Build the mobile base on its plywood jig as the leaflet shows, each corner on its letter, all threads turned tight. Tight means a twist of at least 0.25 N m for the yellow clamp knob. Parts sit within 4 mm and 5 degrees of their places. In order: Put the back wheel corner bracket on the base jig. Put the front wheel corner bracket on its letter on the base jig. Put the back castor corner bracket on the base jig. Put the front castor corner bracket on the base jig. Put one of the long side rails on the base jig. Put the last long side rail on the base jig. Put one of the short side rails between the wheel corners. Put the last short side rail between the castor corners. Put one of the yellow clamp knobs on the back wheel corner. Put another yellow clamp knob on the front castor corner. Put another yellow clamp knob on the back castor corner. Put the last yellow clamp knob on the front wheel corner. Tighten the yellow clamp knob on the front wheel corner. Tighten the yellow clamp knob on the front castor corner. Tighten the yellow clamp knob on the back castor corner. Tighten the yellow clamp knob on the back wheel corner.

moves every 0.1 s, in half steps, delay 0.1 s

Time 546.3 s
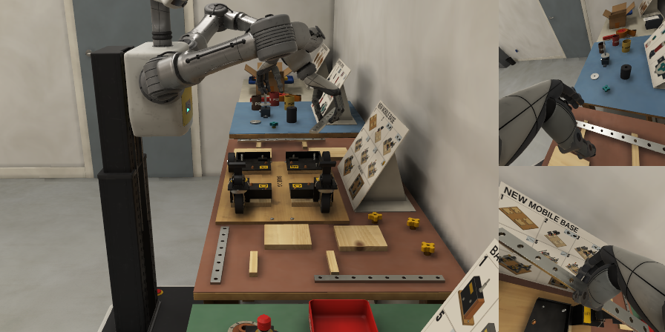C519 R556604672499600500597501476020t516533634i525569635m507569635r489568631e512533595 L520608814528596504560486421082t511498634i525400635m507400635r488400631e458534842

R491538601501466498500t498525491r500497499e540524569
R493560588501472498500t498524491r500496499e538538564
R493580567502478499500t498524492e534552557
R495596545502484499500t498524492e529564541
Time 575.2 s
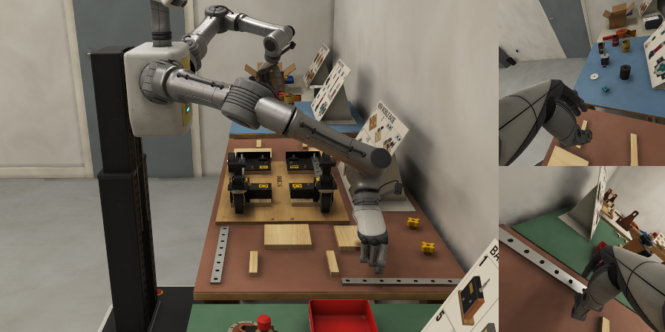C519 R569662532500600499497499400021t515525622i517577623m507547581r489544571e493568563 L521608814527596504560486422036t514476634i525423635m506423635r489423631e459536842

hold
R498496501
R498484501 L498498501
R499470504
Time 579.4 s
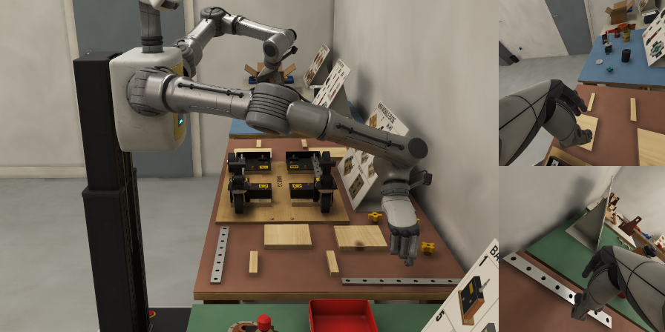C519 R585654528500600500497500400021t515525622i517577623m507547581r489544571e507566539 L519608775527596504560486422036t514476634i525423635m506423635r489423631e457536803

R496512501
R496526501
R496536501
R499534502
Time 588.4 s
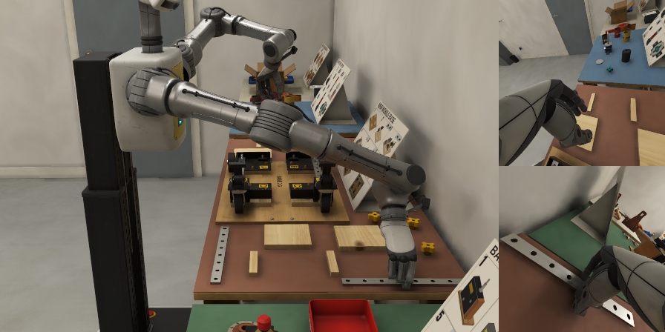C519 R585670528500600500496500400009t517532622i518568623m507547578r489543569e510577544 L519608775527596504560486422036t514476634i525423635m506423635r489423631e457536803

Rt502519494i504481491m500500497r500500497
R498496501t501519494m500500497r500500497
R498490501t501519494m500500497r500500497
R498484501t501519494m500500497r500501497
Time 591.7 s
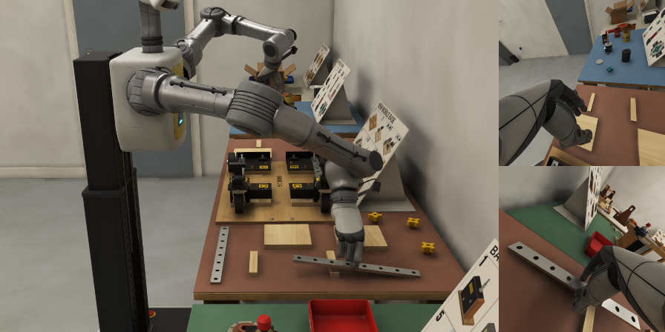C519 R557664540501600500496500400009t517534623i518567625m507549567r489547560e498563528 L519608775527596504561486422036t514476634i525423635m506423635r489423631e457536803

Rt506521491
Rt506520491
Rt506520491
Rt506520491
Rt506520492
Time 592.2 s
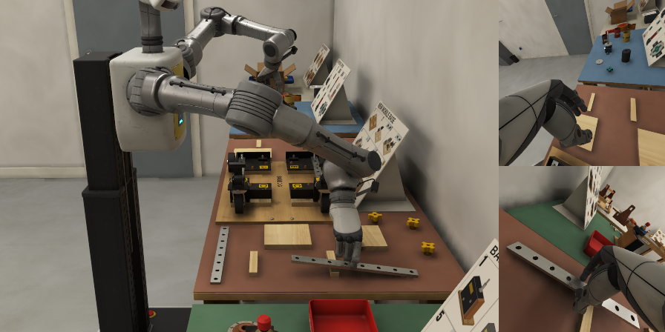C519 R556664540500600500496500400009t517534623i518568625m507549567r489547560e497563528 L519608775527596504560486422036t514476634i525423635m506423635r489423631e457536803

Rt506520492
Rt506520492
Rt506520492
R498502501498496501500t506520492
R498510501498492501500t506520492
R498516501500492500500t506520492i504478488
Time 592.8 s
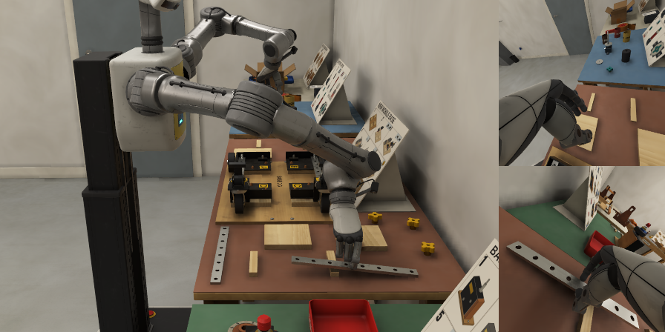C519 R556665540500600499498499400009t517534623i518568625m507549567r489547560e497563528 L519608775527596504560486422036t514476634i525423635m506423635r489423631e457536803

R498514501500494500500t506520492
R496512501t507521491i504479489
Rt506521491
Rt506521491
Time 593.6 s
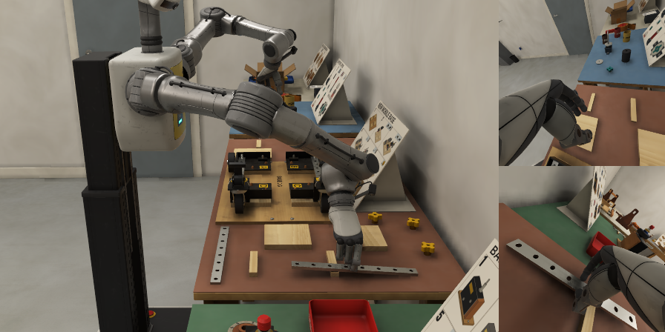C519 R556666540500600499502499400009t517533623i519567624m507549567r489547560e498564528 L519608775528596504560486422036t514476634i525423635m506423635r489423631e458536803

R498510499t506521491
R498512499t505516494i501484492
Rt502506498i500494498
R498512499t500499500i500500501
Ri501501501
Rt500499500i501502501
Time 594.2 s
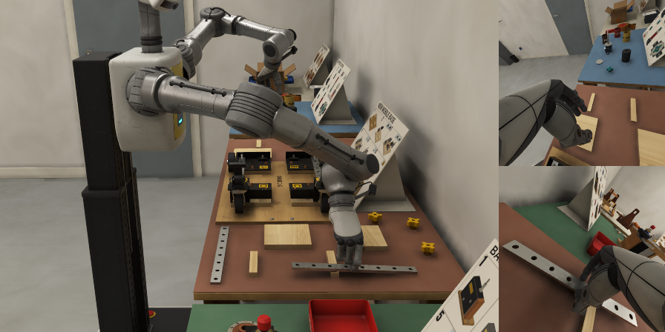C519 R556666540500600499502499400010t517532622i519567623m507549567r489547560e498564528 L519608775528596504560486422036t514476634i525423635m506423635r489423631e458536803

Rt500499500
R496506499500500500500t500497500i500503500
Rt499494500i499506499m500499504r500499503
Rt499492500i498509499m500498507r500497507
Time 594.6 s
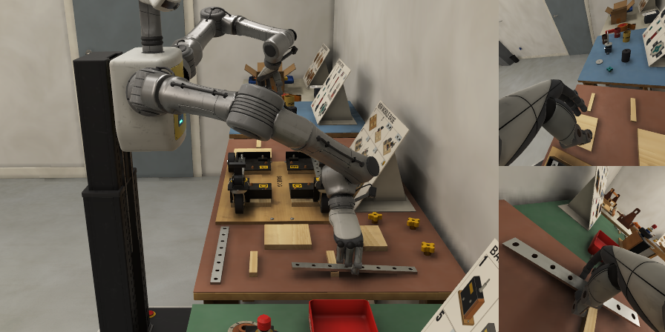C519 R556668540500600499502499400016t516529623i520572624m507549568r489547561e498565529 L519608775527596504561486422036t514476634i525423635m506423635r489423631e457536803

Rt499495500i497506500m500499509
Rt500499500i498502500m500499508r500498507
R500498500
R500496500m500500503r500500503
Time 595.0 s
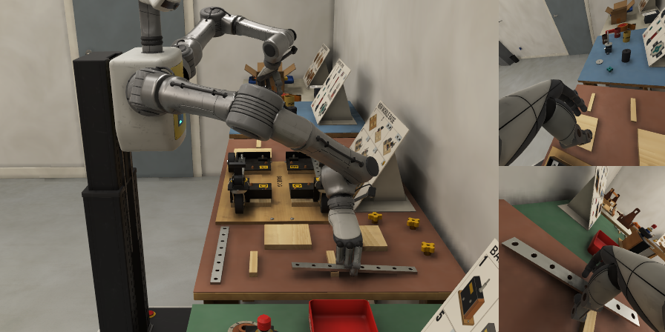C519 R556668540500600499502499400022t515524623i517577624m507547578r489544570e498565529 L519608775527596504560486422036t514476634i525423635m506423635r489423631e457536803

R498490501m500500502
R498480499r500500501
R498466499
R498456501
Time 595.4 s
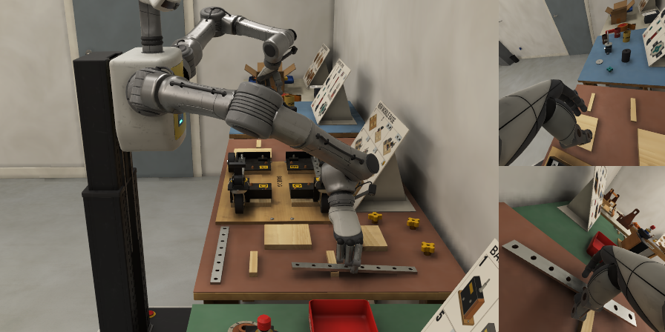C519 R556665540500600500502500400021t515525623i517577624m507547580r489544571e497564528 L519608775527596504560486422036t514476634i525423635m506423635r489423631e457536803

R498458501
R498470499
R498484501
hold
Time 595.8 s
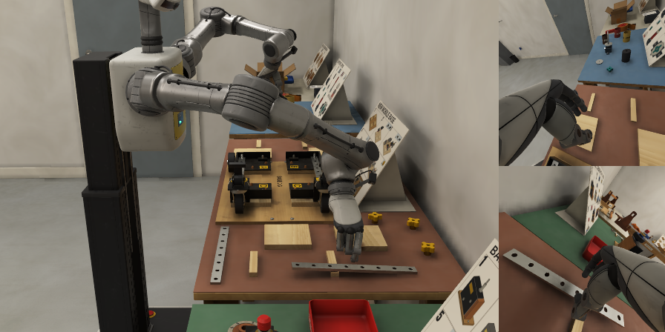C519 R556658540500600500502500400021t515525623i517577624m507547580r489544571e495559527 L519608775527596504561486422036t514476634i525423635m506423635r489423631e457536803

hold
hold
R498498499
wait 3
Rt500499501i500501502m500500501
Rt498494506i500509508m499501512r500499505
Rt496482511i502522512m498511534r499502528
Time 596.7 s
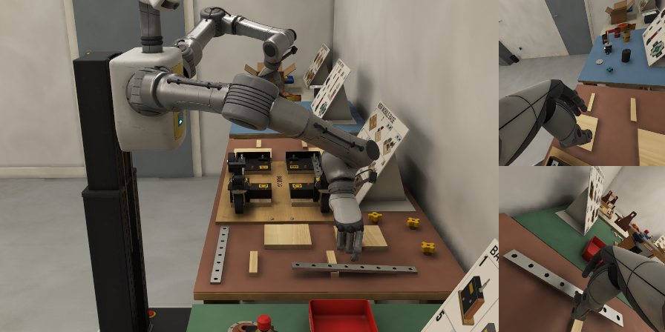C519 R556658540500600499502500400022t515524623i517578625m507547581r489544571e496559527 L519608775527596504560486422036t514476634i525423635m506423635r489423631e457536803

Rt494471510i506529509m499541550r499523552
Rt495474505i505524503m500562541r499562553
Ri506512499m501554520r501561532
Rt499492498i503504499r501546508
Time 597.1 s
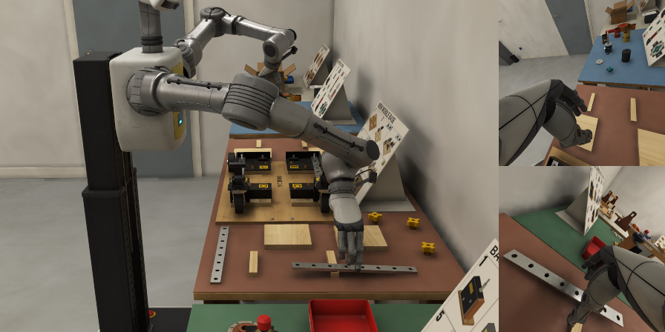C519 R556658540500600500502500400092t509495634i522610635m505594635r488581631e496559527 L519608775527596504560486422036t514476634i525423635m506423635r489423631e457536803

Rm501510500r501519498
Ri501503499r500509499
R500500500501500502500t501504501i501499500m500495500r500496499
R506500498499500504500t501509501i500495500m500491500r500490500
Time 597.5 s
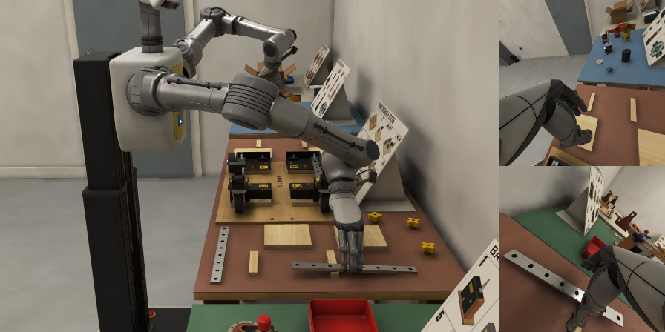C519 R556658540500600500502500400104t509490633i525610635m507613636r489613631e496559527 L519608775527596504560486422036t514476634i525423635m506423635r489423631e457536803

R510502499500500508500t502511501i500493500m500489500r500489500
R513502500501500510500t502510500i500495499m500490500r500490500
R509502501t501509500m500490500r500490500
R504500499t502509500i500496499m500489500r500489500
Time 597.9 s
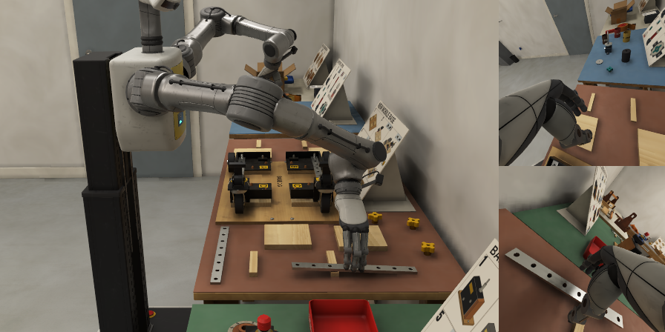C519 R558658540494600500502500400081t511503634i524601636m506599636r489599631e498560529 L519608775527596504561486422036t514476634i525423635m506423635r489423631e457536803

R499498498500498500500t502510500i500493500m500489500r500489500
Rt502509500i500490500m500489500r500489500
R498498501500500500500t501509500i500490500m500489500r500489500
Rt502509500i500491500m500494500r500495500
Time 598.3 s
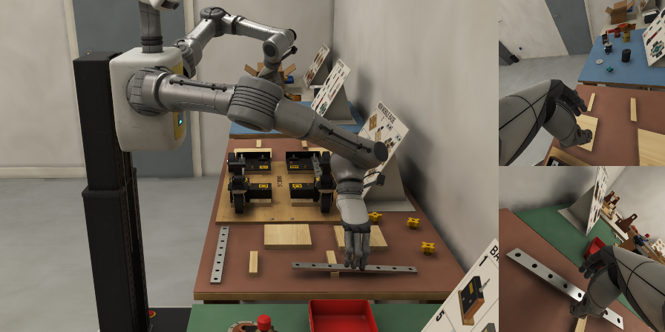C519 R558658540493600500503500400059t513514634i524592636m506586636r489585631e498561529 L519608775528596504560486422036t514476634i525423635m506423635r489423631e457536803

Rt501509500i500491500m500494500r500495500
Rt500502500i500490500m500496500
Rt500503500i500494500
Rt500500499i500498500
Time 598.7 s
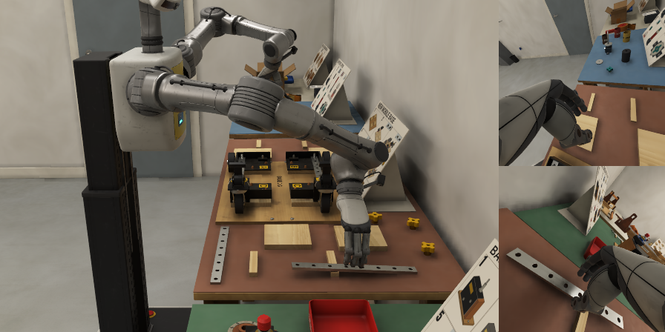C519 R559658540493600500503500400042t514522634i524580636m506578636r489578631e498561529 L519608775527596504560486422036t514476634i525423635m506423635r489423631e457536803

Rt500506499i500497499m500498499
R498502499t500502500i500498500m500500499
R498508499t500503500i500496499m500499499
R496518501t500499500i501500500m500501500
R496526501t500499500
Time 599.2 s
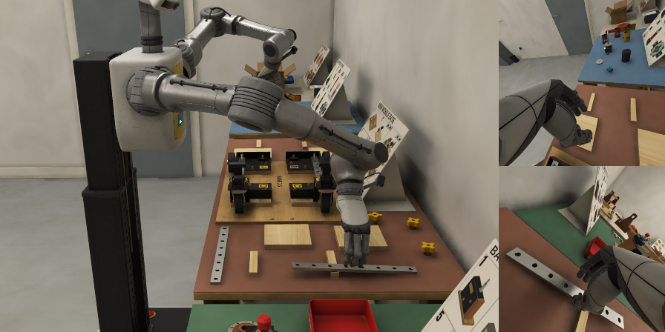C519 R558660540493600500502500400035t514525634i524576635m506577635r489578631e499562529 L519608775527596504560486422036t514476634i525423635m506423635r489423631e457536803

R496530499i500501500
R496526499
R496516499
hold
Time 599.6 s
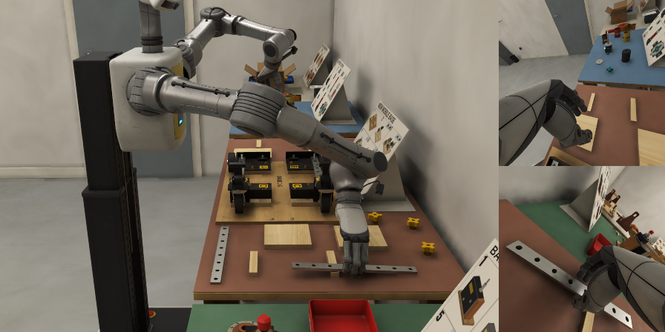C519 R558665540493600500502500400037t514524634i525577635m506577635r489578631e500565530 L519608775527596504560486422036t514476634i525423635m506423635r489423631e457536803

hold
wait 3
Rt500503500i500497500m500497500r500496500
Rt501504500i500496500m500496500r500495500
Ri500496500r500495500
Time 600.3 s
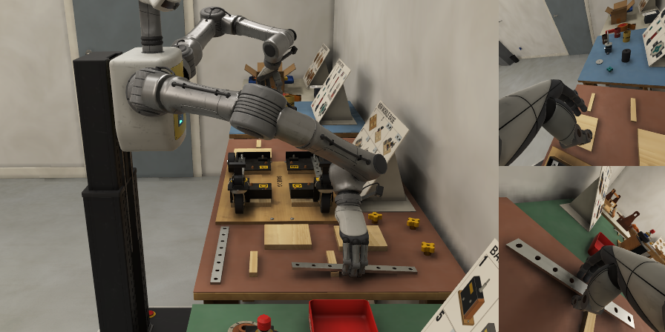C519 R558666540493600500502500400034t514526634i525575635m506576635r489576631e500565530 L519608775527596504561486422036t514476634i525423635m506423635r489423631e457536803

Rt501503500i500496500m500496500r500495500
Rt500503500i500496500m500496500r500495500
Ri500496500m500496500r500495500
Rt500503500i500496500m500496500r500495500
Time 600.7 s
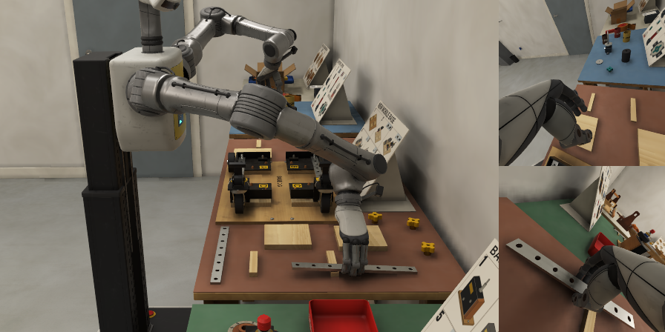C519 R558666540493600500503500400026t515529634i525571635m506571635r489571631e500565530 L519608775527596504560486422036t514476634i525423635m506423635r489423631e457536803

Rt501503500i500498500m500496500r500499500
Rt499500500i500499500m500501500r500499500
Rt501510497i499495498m500499499r500497499
Rt502519494i499490497m500496498
Rt502525491i499487495m500493497r500495498
R498496499t502524492m500494498
R498490499t502524492i498487496m500494498
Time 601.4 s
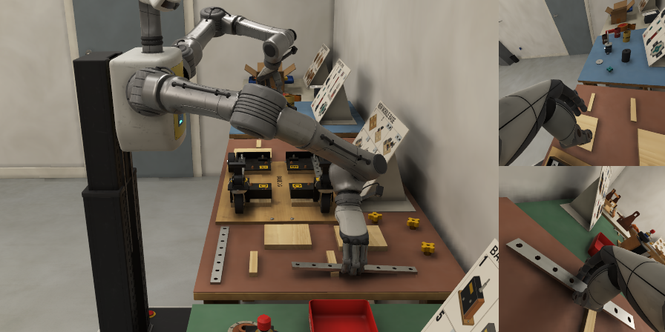C519 R558666540493600500503500400020t516532633i525568635m506568635r489568632e500565530 L519608775527596504561486422036t514476634i525423635m506423635r489423631e457536803

R498478499t502524492
R498464501t502524492
R498462501t502524492i499486495r500496499
R498464501t502523492
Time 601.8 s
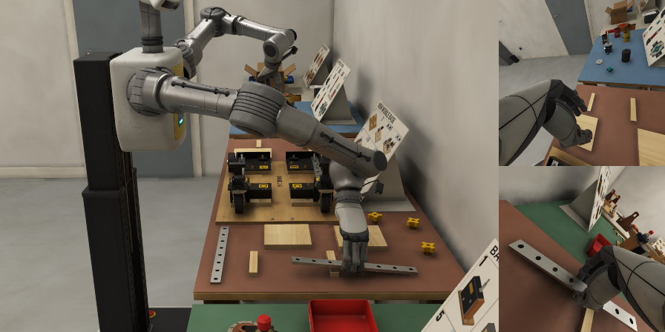C519 R558662540493600500503500400020t516532634i524568635m507568635r489568631e498562529 L519608775527596504560486422036t514476634i525423635m506423635r489423631e457536803

R498476501t502523492
R500486500t502524492
Rt502524492
Rt502524492
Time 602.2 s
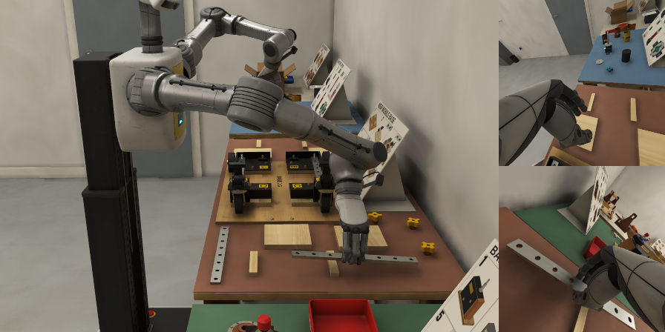C519 R558658540493600500503500400020t516532634i525568635m507568635r489568632e498561529 L519608775527596504561486422036t514476634i525423635m506423635r489423631e457536803

Rt502524492
Rt502524492
Rt502524492
Rt502524492
Rt502524492
R498488501t502524492
R498476501t502524492
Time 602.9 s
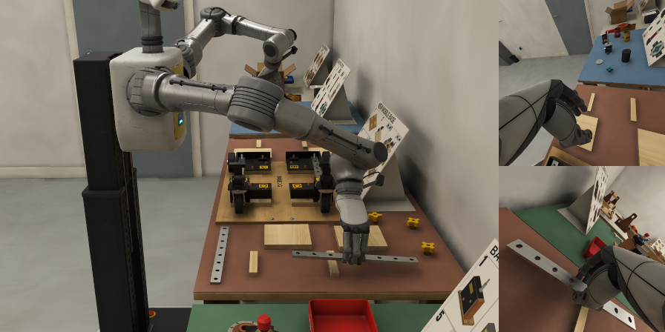C519 R558658540493600500503500400020t516532634i525568635m507568635r489568632e498561529 L519608775527596504561486422036t514476634i525423635m506423635r489423631e457536803

R498454501t502524492
R496428499t502524492e490462495
R496404501t502524492e486448494
R497390503t502524492e484446495
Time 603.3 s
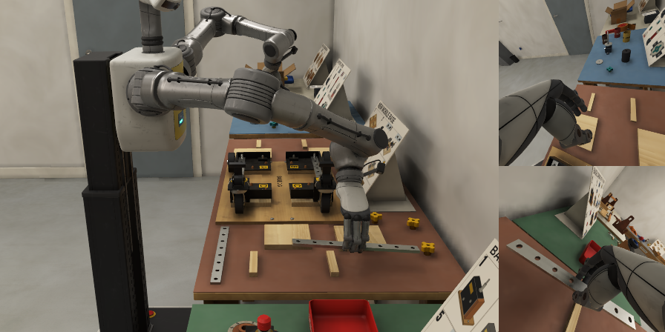C519 R558648540493600500502500400020t516532634i525568635m507568635r489568632e496556528 L520608775527596504561486422036t514476634i525423635m506423635r489423631e457536803

R497386511t502524492e485446498
R492386523t502524492
R489394541t502524492
R483406560t502524492
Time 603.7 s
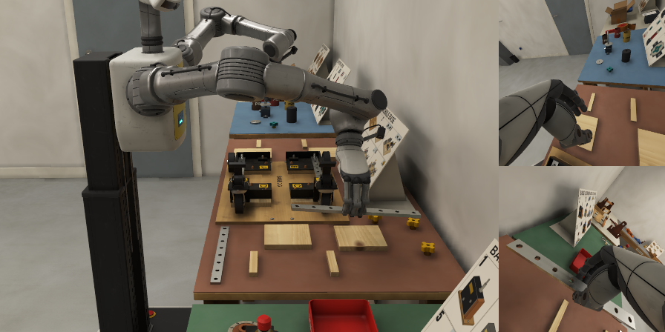C519 R557625543494600500502500400020t516532634i525568635m507568635r489568632e492544526 L519608775527596504561486422036t514476634i525423635m506423635r489423631e457536803

R478424580499500498500t502524492
R475444596t502524492
R472466607t502524492e539482545
R471482609499502498500t502524492e545474557
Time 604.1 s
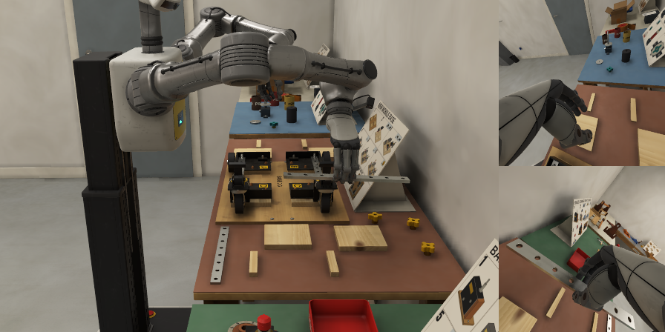C519 R553612560495600499503500400020t516532634i525568635m507568635r489568632e493537530 L519608775527596504561486422036t514476634i525423635m506423635r489423631e457536803

R471492611t501524492e548466569
R469496612501500498500t501524492e548466575
R469498612501500498500t501524492e546466582
R469498610t501524492e545472587
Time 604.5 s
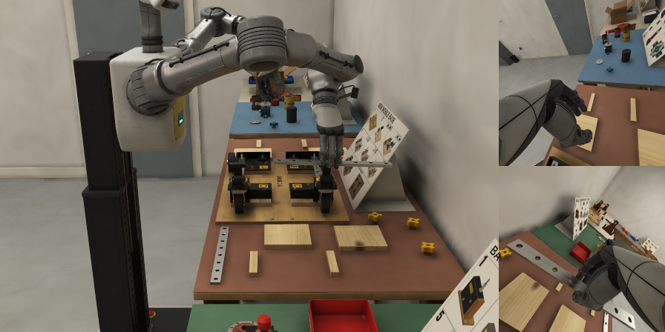C519 R548611583497600499502499400020t516532634i525568635m507568635r489568632e502531542 L520608775527596504561486422036t514476634i525423635m506423635r489423631e457536803

R469496610501502498500t501524492e543484587
R469496610t501524492e541492588
R470498607t501524492e535482596
R471498605501500498500t501524492e530482599
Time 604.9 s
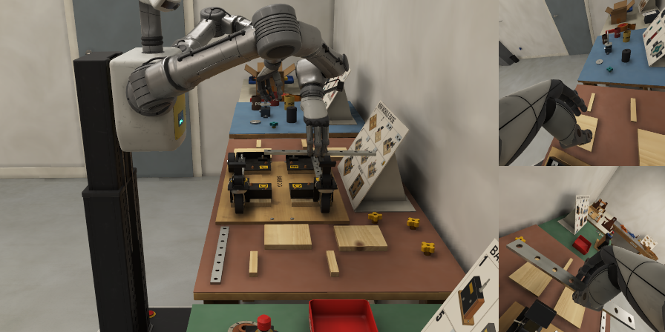C519 R542611606499600499501499400020t516532634i525568635m507568635r489568632e511526560 L519608775527596504561486422036t514476634i525423635m506423635r489423631e457536803

R470500601t501524492e529496594
R470506599501502498500t501524492e527512590
R473518596t501524492e527520590
R475532589501500498500t501524492e525530589
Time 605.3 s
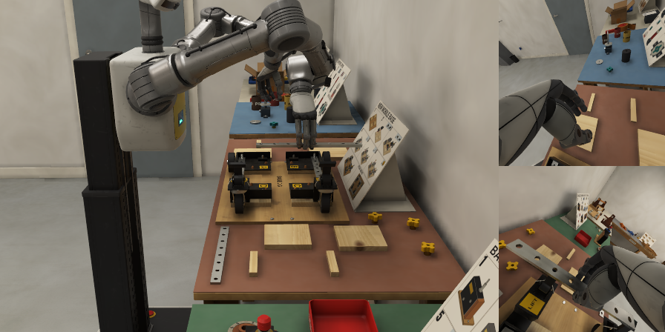C519 R537612628501600498500498400020t516532634i525568635m507568635r489568632e517524579 L519608775527596504561486422036t514476634i525423635m506423635r489423631e457536803

R477548576t501524492e524540578
R483564555t501524492e522550564
R488564531t501524492e517548543
R493550511t501524492e511538524
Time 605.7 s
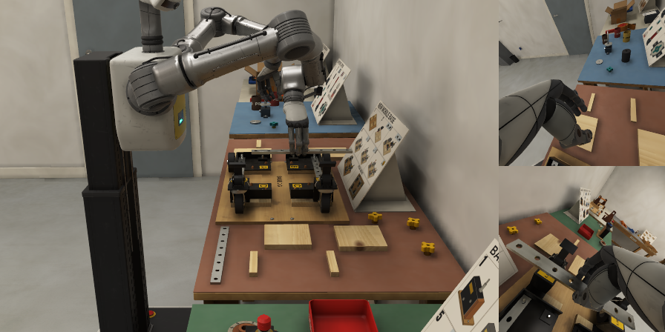C519 R533626643501600498500498400020t516532634i525568635m507568635r489568632e523534597 L519608775527596504561486422036t514476634i525423635m506423635r489423631e458536803

R496528499t501524492i498487496
R497508497t501524492
Rt501524492
Rt501523492i498486495
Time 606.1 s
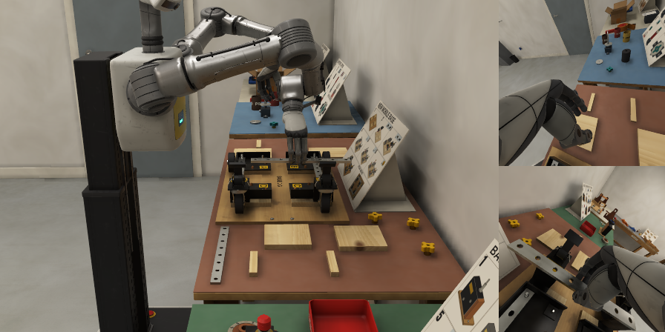C519 R533630643501600499500499400020t516532634i525568635m507568635r489568632e523537598 L519608775527596504560486422036t514476634i525423635m506423635r489423631e457536803

Rt501523492
Rt501523492
Rt501524492
Rt501524492
Rt501524492
Rt501524492 B500502500
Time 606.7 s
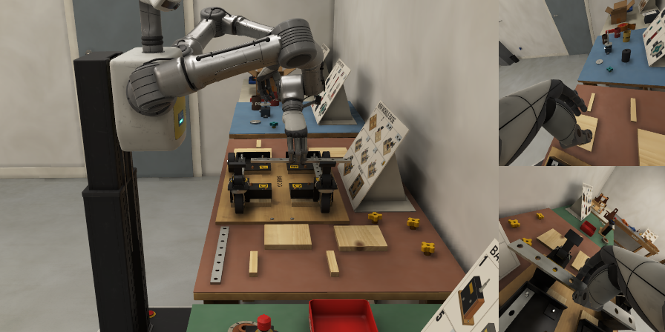C519 R533630643501600499500499400020t516532634i524568635m507568635r489568632e523537598 L519608775527596504561486422036t514476634i525423635m506423635r489423631e457536803

Rt501523492 B499507500
Rt501523492 B498516500
Rt501524492 B496525500
R497496505499500498500t501524492 B495533500
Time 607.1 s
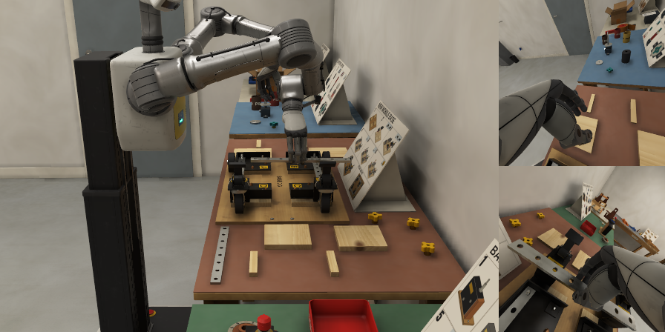C519 R533630647501600499500499400020t516532634i524568635m507568635r489568632e523537604 L519608778527596504561486422036t514476634i525423635m506423635r489423631e457536809

Rt501523492 B494540500
Rt501523492 B493546500
Rt501524492 B492552500
Rt501524492 B491557500
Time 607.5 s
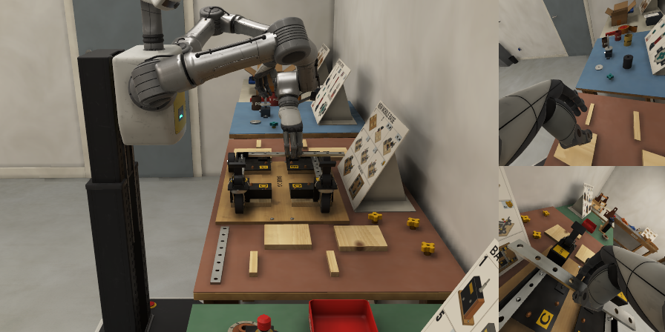C519 R531630662502600499500499400020t516532634i524568635m507568635r489568632e521537617 L517608794527596504561486422036t514476634i525423635m506423635r489423631e455536822

Rt501524492 B491561500
Rt501523492 B490563500
Rt501523492 B490565500
R497494497t500523492 B490565500
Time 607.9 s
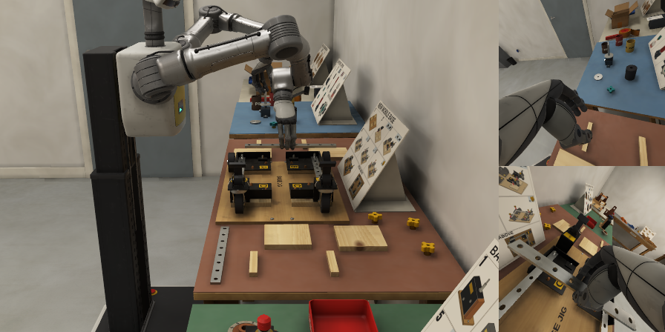C519 R527630687502600499500499400020t516532634i524568635m507568635r489568632e518537642 L514608819527596504561486422036t514476634i525423635m506423635r489423631e452536846

Rt500524492 B491564500
Rt500524492 B491561500
Rt500524492 B491559500
Rt500523492 B492554500
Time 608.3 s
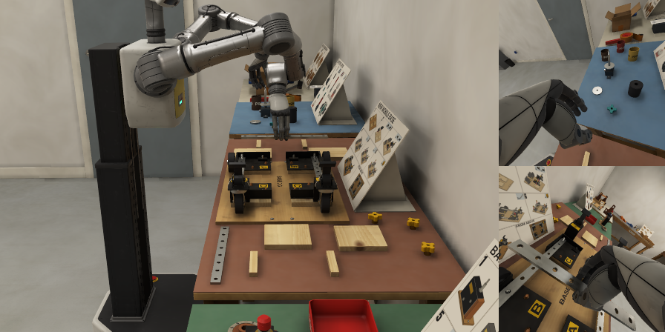C519 R524630713502600499500499400020t516532634i524568635m507568635r489568632e514537668 L510608845527596504560486422036t514476634i525423635m506423635r489423631e448536873

R497496497t500523492 B493549500
Rt500524492 B493542500
Rt500524492 B494535500
Rt500524492 B496527500
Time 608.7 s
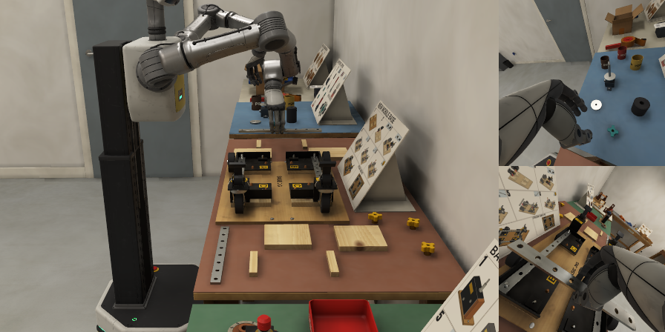C519 R521630734502600499500499400020t516532634i524568635m507568635r489568632e511537689 L508608866527596503560486422036t514476634i525423635m506423635r489423631e446536893

Rt500524492 B498519500
Rt500524492 B499510500
Rt500524492
Rt500524492
